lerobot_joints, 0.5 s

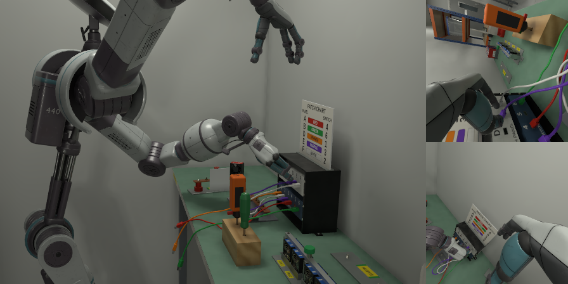R joints 20 122 22 123 108 -66 43, 500 -334 1457, 0 0 -100, 100 0 0, 119, tips 21 -14 152, 30 130 154, 6 130 155. L joints 58 11 -55 107 42 -60 -52, 638 -251 1060, 70 -24 -68, 29 95 -3, 7, tips 20 -39 152, 24 -77 154, 9 -55 80. Torso joints 543. Base. Camera -345 -1419 1470, 50 85 -19, 86 -50 2
{"right_j1.pos": 19.6, "right_j2.pos": 122.0, "right_j3.pos": 22.0, "right_j4.pos": 122.9, "right_j5.pos": 108.1, "right_j6.pos": -66.0, "right_j7.pos": 43.4, "right_grip.pos": 100, "right_thumb_x.pos": 21.3, "right_thumb_y.pos": -13.6, "right_thumb_z.pos": 151.9, "right_index_x.pos": 30.0, "right_index_y.pos": 129.6, "right_index_z.pos": 153.6, "right_middle_x.pos": 5.7, "right_middle_y.pos": 130.3, "right_middle_z.pos": 154.5, "left_j1.pos": 57.5, "left_j2.pos": 11.4, "left_j3.pos": -55.4, "left_j4.pos": 107.2, "left_j5.pos": 41.8, "left_j6.pos": -60.2, "left_j7.pos": -52.3, "left_grip.pos": 6, "left_thumb_x.pos": 20.4, "left_thumb_y.pos": -38.9, "left_thumb_z.pos": 152.4, "left_index_x.pos": 23.7, "left_index_y.pos": -76.8, "left_index_z.pos": 154.1, "left_middle_x.pos": 9.1, "left_middle_y.pos": -55.3, "left_middle_z.pos": 79.9, "t1.pos": 542.8, "forward.pos": 0.0, "left.pos": 0.0, "turn_left.pos": 0.0}

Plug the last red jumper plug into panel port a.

{"right_j1.pos": 19.6, "right_j2.pos": 122.1, "right_j3.pos": 22.1, "right_j4.pos": 122.9, "right_j5.pos": 108.1, "right_j6.pos": -66.0, "right_j7.pos": 43.4, "right_grip.pos": 100, "right_thumb_x.pos": 21.2, "right_thumb_y.pos": -13.5, "right_thumb_z.pos": 151.9, "right_index_x.pos": 30.0, "right_index_y.pos": 129.5, "right_index_z.pos": 153.6, "right_middle_x.pos": 5.7, "right_middle_y.pos": 130.2, "right_middle_z.pos": 154.5, "left_j1.pos": 57.5, "left_j2.pos": 12.7, "left_j3.pos": -52.3, "left_j4.pos": 117.0, "left_j5.pos": 30.8, "left_j6.pos": -72.9, "left_j7.pos": -31.6, "left_grip.pos": 5, "left_thumb_x.pos": 20.6, "left_thumb_y.pos": -39.3, "left_thumb_z.pos": 152.8, "left_index_x.pos": 23.7, "left_index_y.pos": -77.0, "left_index_z.pos": 155.2, "left_middle_x.pos": 8.6, "left_middle_y.pos": -53.5, "left_middle_z.pos": 90.9, "t1.pos": 542.7, "forward.pos": 0.0, "left.pos": 0.0, "turn_left.pos": 0.0}
